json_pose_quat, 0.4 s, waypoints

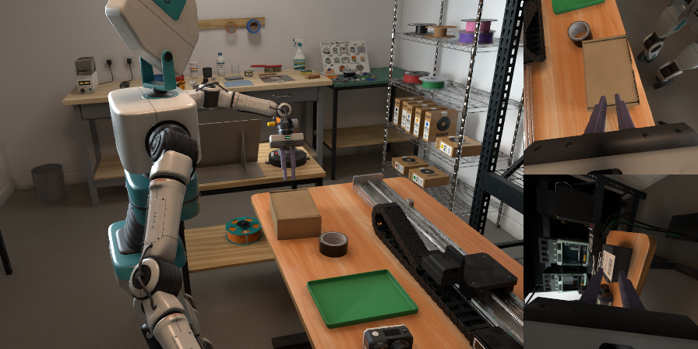R 229 -765 98, 94 -9 -34, -34 4 -94, 36. L 551 185 145, -12 -41 -91, -96 28 0, 20. Base. Camera -122 -1246 825, 33 86 -39, 93 -38 -3
{"right": {"position": [0.229, -0.765, 0.098], "rotation": [0.387, -0.548, 0.608, -0.425], "gripper": 0.036}, "left": {"position": [0.551, 0.185, 0.145], "rotation": [0.172, 0.587, -0.780, 0.130], "gripper": 0.020}, "base": [0.000, 0.000, 0.000]}

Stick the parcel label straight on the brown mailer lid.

{"right": {"position": [0.263, -0.772, 0.086], "rotation": [0.397, -0.545, 0.599, -0.433]}, "left": {"position": [0.552, 0.185, 0.145]}}
